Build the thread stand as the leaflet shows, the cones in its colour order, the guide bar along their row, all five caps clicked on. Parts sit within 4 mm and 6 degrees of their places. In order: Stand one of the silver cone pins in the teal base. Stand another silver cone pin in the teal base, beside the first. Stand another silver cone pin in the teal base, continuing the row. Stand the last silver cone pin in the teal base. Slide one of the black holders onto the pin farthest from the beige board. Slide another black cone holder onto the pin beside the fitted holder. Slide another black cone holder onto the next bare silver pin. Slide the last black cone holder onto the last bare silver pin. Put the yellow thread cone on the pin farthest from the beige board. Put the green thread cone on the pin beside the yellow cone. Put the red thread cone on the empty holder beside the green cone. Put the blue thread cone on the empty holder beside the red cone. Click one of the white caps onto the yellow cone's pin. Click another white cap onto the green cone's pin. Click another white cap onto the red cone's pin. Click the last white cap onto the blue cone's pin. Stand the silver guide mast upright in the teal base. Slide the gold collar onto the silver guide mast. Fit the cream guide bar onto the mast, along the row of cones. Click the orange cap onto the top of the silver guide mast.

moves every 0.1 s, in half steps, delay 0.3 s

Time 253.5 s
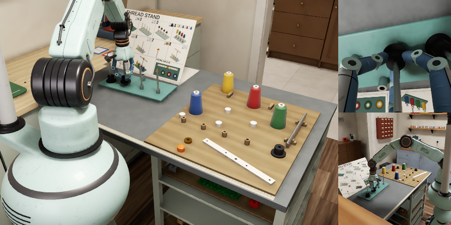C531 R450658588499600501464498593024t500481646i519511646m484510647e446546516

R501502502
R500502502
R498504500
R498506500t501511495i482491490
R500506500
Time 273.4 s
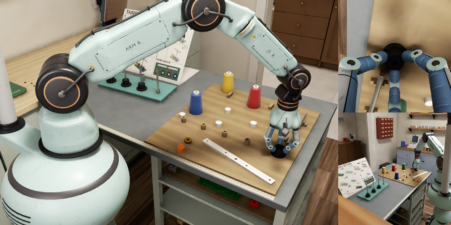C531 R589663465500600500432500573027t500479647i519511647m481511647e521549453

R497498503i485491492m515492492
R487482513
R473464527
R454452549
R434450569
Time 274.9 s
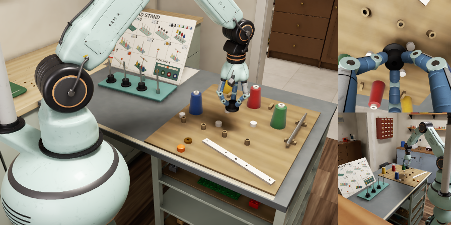C531 R553639502501600499431501573024t500479646i517510646m483510646e494522469

R420470584
R418470585
R419474583
R418476585
R416480587
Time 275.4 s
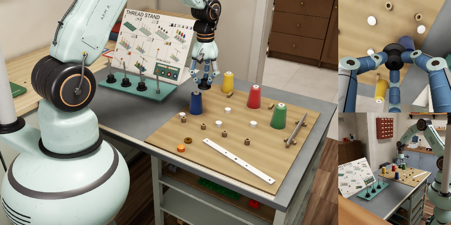C531 R530630525501600500431501572024t500479646i517510646m483510646e480516476

R418484585
R416492587
R416502585
R421520580
R432538568
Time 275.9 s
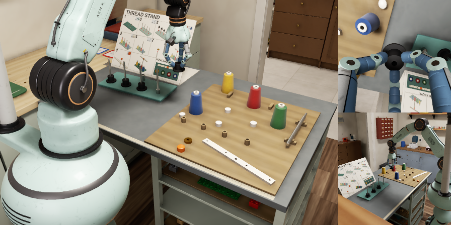C531 R507624548501600500431501572024t500479646i517510646m483510646e469516485

R456552545
R483554519502498500500t500512495i486489492m513490493
R497536503
hold
hold
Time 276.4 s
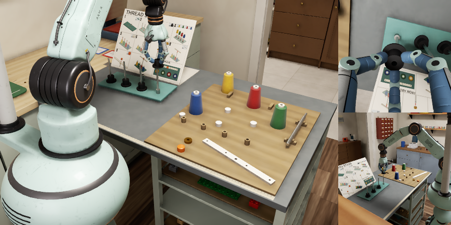C531 R488631568501600499431501572024t500479646i517510646m483510646e462525497

hold
R500500500
R500504500498500500500
R498508501494500499500
R498510501
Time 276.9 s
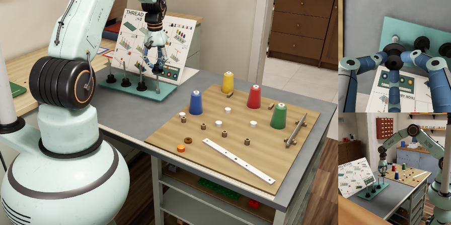C531 R487635568501600500430501572024t500479646i517509646m483509646e463526499

R500508500
R500506500
R500506500
R500506500
R500506500
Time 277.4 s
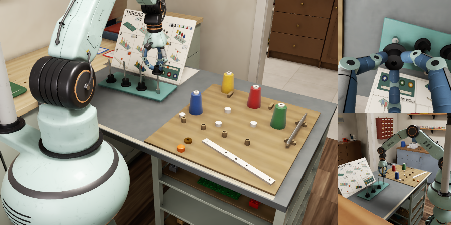C531 R487637568501600497430503572024t500479646i517509646m483509646e463528500

R500504500
hold
R500500500
hold
R500504500
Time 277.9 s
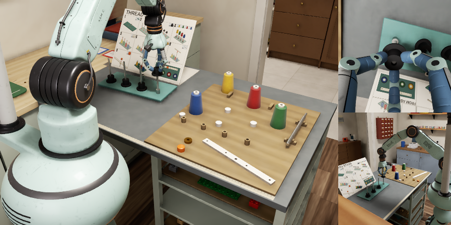C531 R487639568501600497430503572024t500479646i517509646m483509646e463529501

R500520500
R500538500
R500554500
R500562500t500513494i487489493
R500554498
R500538498
R498522500
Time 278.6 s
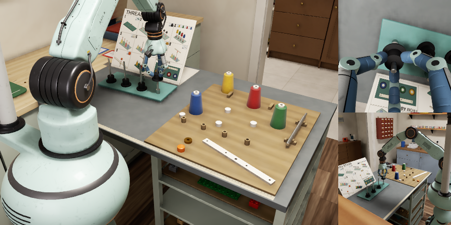C531 R487646568501600497430503572024t500479646i517509646m483509646e464533504

hold
R500500500
hold
hold
R500502500
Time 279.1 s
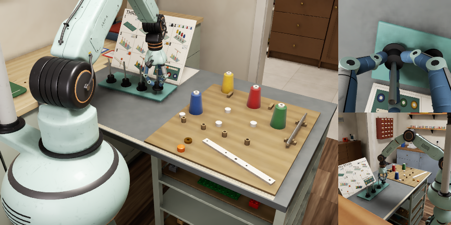C531 R487655568501600497430503572024t500479646i518509646m483509646e465537507

R501506502500500502500
R501508502m512491494
R500506500
hold
R498502501
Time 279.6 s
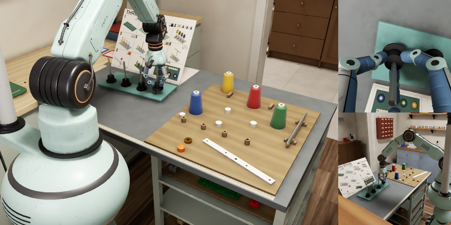C531 R487656568501600497430502572024t500479646i518509646m483509646e465538507

hold
R500502498
hold
R502500499
R502502500
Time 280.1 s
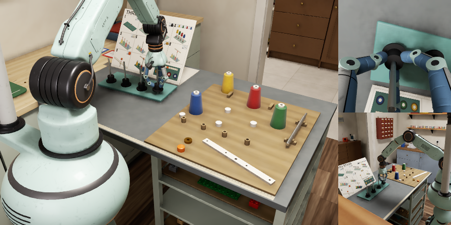C531 R487657568501600497430502572024t500479646i518509646m483509646e465539507

R501502502
hold
R500502502
R498504500
R498506500
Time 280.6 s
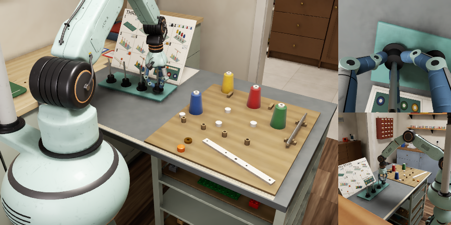C531 R487658568501600497430502572024t500479646i518509646m483509646e465539507

R500508500
R500508500
R500506500
R500506500
R500508500
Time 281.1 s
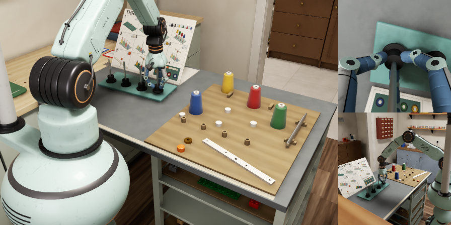C531 R487659568501600497430502572024t500479646i518509646m483509646e465540508

R500506500
R500502500
hold
hold
Rt500507497i493495497m506495497
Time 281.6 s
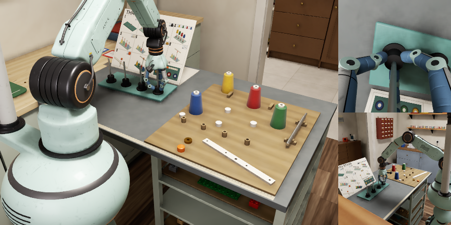C531 R487661569501600497430502572024t500479646i518509646m483509646e466541509

R500498500t500499500i499500500m501500500
R500496500t500498500i502501500m498501500
R500492500t500496500i504502500m496502500
R500470500t500490500i510506500m490506500
R500444500t500485500i514509500m486509500
R500414500t500489500i511507500
R506398499
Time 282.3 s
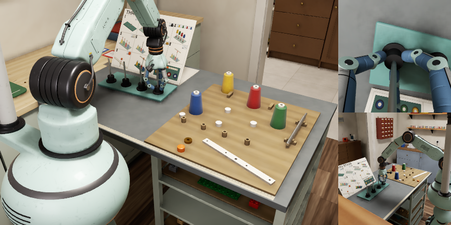C531 R487660569501600497430502572029t500476646i520510647m481510646e466540508

R531408501i502502500
R559428504500500498500
R587454506503500497500
R605474508505502495500
R615490509507502496500
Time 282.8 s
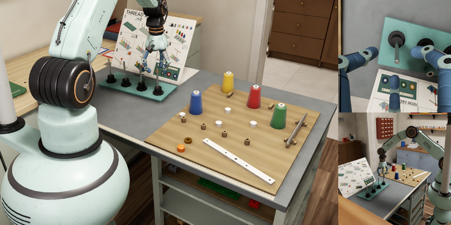C531 R490638569501600498430502572060t500462646i533518647m467519646e464529501

R617500507508500494500
R617508507508500494500
R617514507510502494500
R615520509510502494500
R615524509508500494500
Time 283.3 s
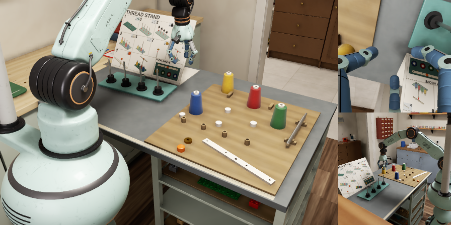C531 R518631571504600503431501572060t500462646i533519647m467519646e476534499

R613532508508500494500
R605536508508502494500
R583538505505502495500
R554534505
R528522505
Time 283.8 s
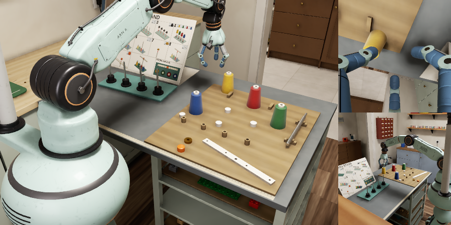C531 R550636573509599510431499572060t500462646i533519647m467519646e492554501

R507508504502500499500
hold
hold
R498522500t500505500i495497500m504498500
R499542498
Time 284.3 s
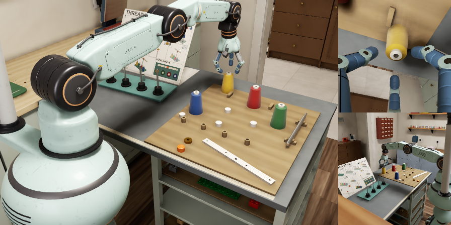C531 R563643574510599512432498573060t500462646i533519647m467519646e499573502

R499542498m504498500
R500530500t500504500i495497500m504498500
R500514500t500504500i495497500m504498500
R500504500t500504500i495497500m504498500
Rt500504500i495497500m504498500
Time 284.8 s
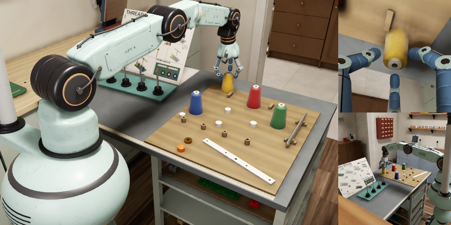C531 R563650574511599513432498573051t500467646i529516647m470517646e499574502

Rt500504500i495497499m503498500
Rt500504500i495497499m503498500
Rt500502499m502498499
Rt500507497i489494495m510494496
Rt500513494i482490491m517490492
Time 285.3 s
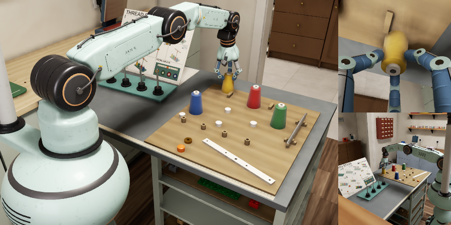C531 R563651574511599513432498573039t500473647i523513647m475515646e499575502

Rt500513495i483490492m516491493
Rt500510497i487492494m513493495
R496496501
R481480504
R459462509
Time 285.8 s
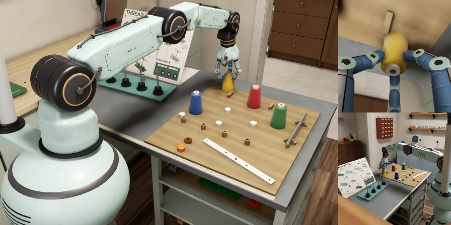C531 R563651574511599513432498573035t500474646i521512646m477513646e499575502

R427450513t500511496i486492494
R401450518t500512495i484491492m515492493
R386450520t500514494i482490491m517491492
R382452521m518490492
R384456522t500514494i481489490
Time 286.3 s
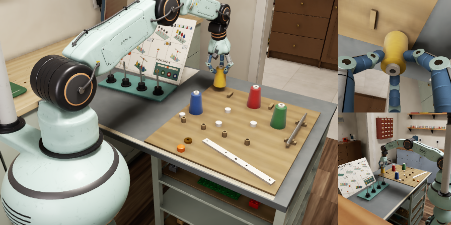C531 R551643576511599513432498573036t500474646i521512646m477513646e494561502

R383458524500498502500
R384460522
R381460523
R381462523
R382466521500498500500
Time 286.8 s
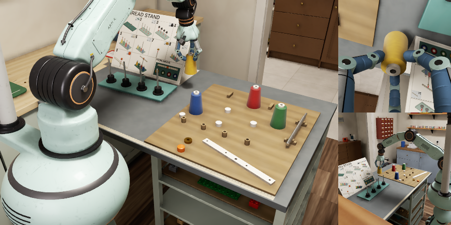C531 R519631582511599513431498573035t500474646i521512646m477514646e476539502

R382468521
R381468523
R381470523
R379472523
R379476523
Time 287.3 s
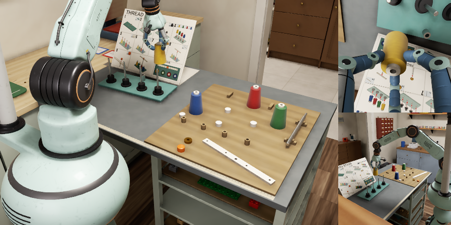C531 R485621588512598513431498572035t500474646i521512646m477514646e459528502

R377480524
R379488525500498502500
R381496523
R397518519
R421542514
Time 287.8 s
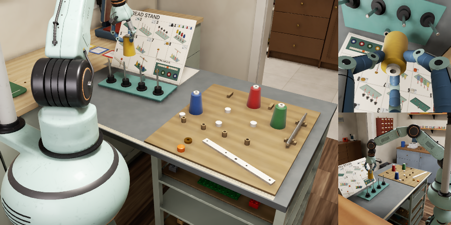C531 R452615594512598513431499572035t500474646i521512646m477514646e444527503

R457580508
R487604503
R500600500
R502574499
R500540498
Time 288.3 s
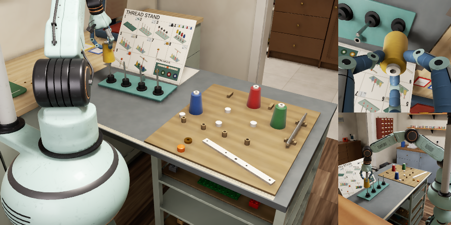C531 R431627598511599513430499572035t500474646i521512646m477514646e433534509

hold
hold
R500498500
hold
R500502500
R500504498498500501500
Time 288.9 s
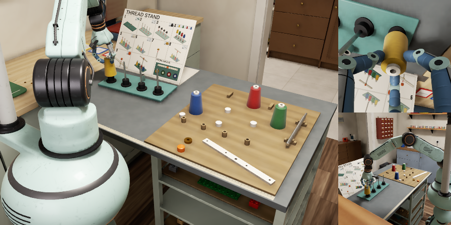C531 R431641598511599513430498572035t500474646i521512646m477514646e433540513

R500506498
R500506498498500501500
R500506498498500501500
R502506500
R500504502
R500502502
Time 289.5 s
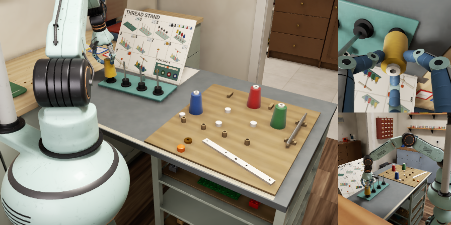C531 R431642598510599511430499572035t500474646i521512646m477514646e433541514

R498502500
hold
R500500498
R502500499
hold
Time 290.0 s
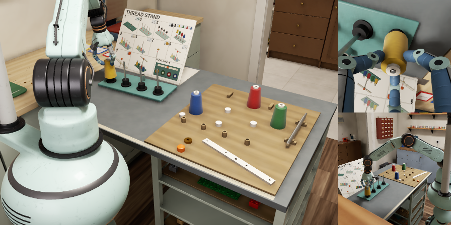C531 R431643598509599511430499572035t500474646i521512646m477514646e433542514

R502502500
R501502502
R500502502
R498504500
R498506500
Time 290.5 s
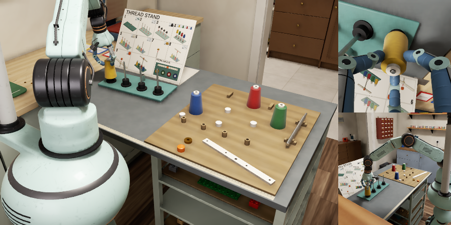C531 R431644598509599511430499572035t500474646i521512646m477514646e433542514

R500506500
R500506500
R500508498
R500508498
R500508500
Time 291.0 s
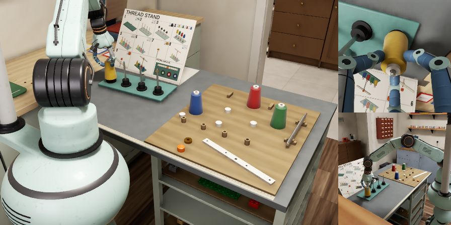C531 R431645598509599511430499572035t500474646i521512646m477514646e433543515

R500508500
R500508500
R500506500
hold
R500500500
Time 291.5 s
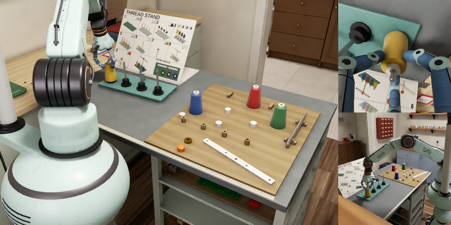C531 R431647598510599511430499572035t500474646i521512646m477514646e433544515

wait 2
Rt500507498i490494496m509495497
R500496500t500499500i499500500m501500500
Rt500498500i502501500m498501500
R502492499t500496500i503502500m497502500
R507468496t500490500i511506500m491505500
R519440490i510506500m491505500
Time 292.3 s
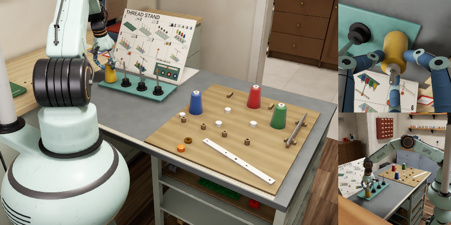C531 R431648598510599511430499572037t500473646i522512647m477514646e433545515

R549426475m495503500
R578428457498500501500m498501500
R599442445
R607460441498500501500
R611472440496502501500
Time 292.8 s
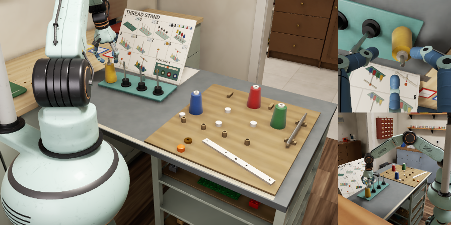C531 R436637595510599511430499572059t500463646i532518647m468519646e436536511

R613480440496502501500
R616488437
R614492437496500501500
R613496439
R615500439496500501500
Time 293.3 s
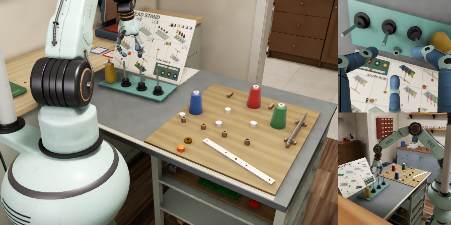C531 R466626579508599509431499572060t500462646i533519647m468519646e450522498

R616502437
R613504439498502501500
R616506437498502501500
R616508437496500501500
R615510439496500501500
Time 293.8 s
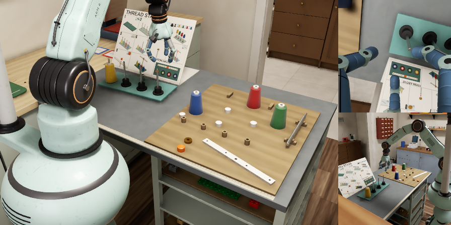C531 R497625562506600507430499572060t500462646i533519647m468519646e464518489

R616512437496502501500
R613514439496502501500
R613514439
R613516439498500501500
R614518437
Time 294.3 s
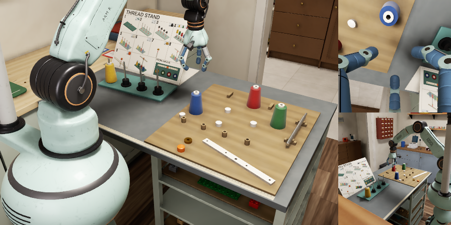C531 R529627545503600504431499573060t500462646i533519647m468519646e479521484

R611520440498500500500
R613520439496502499500
R613522440
R613526439498500500500
R611528440
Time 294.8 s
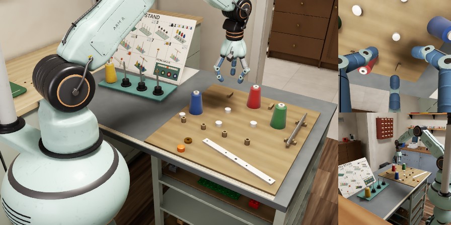C531 R561632527501600502431499573060t500462646i533519647m468519646e497532479

R606530443498500500500
R587532453
R564532466500502500500
R533518483
hold
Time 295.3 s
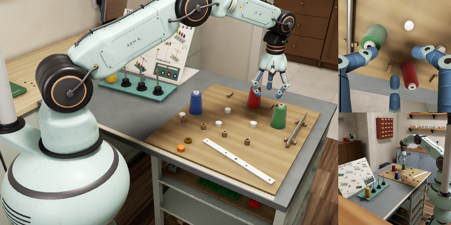C531 R591639511500600500431500573060t500462646i533519647m467519646e516556473

hold
hold
R500522502t500504500i495497500m504498500
R500542502
R498542500t500504500m504498500
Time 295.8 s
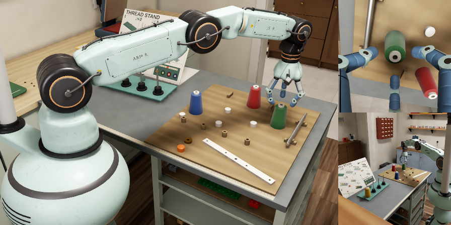C531 R600643506500600500432500573060t500462646i533519647m467519646e521570471

R500528500t500504500i495497500m503498500
R500516500t500504500i495497500m503498500
Rt500504500i495497500m503498500
Rt500504501i495497500m503498501
Rt500504501i495497500m503498501
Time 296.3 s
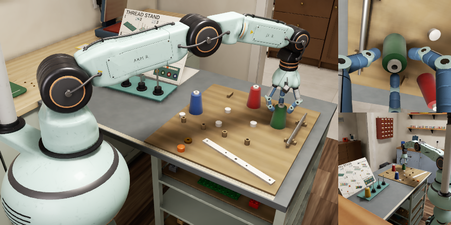C531 R600651506500600500432500573049t500467646i528516647m472517646e522573471

Rt500505500i498499500m504497500
Rt500500499i500500499m505497499
Rt500505498i493496497m506497498
Rt500511496i486492494m512493495
Rt500514495i484491493m513492494
